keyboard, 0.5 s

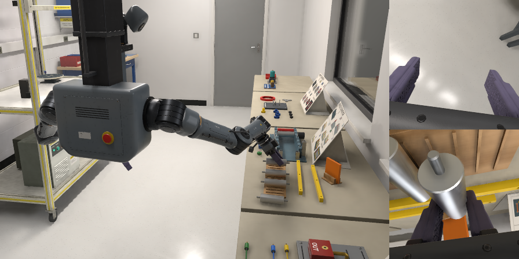R 430 748 1764, 63 77 -13, 21 -1 98, 35. L -376 842 1931, 53 85 3, 31 -16 -94, 94. Base. Camera 1657, 0 31 95, 100 0 0

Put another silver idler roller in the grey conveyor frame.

R> r73 w1 x10
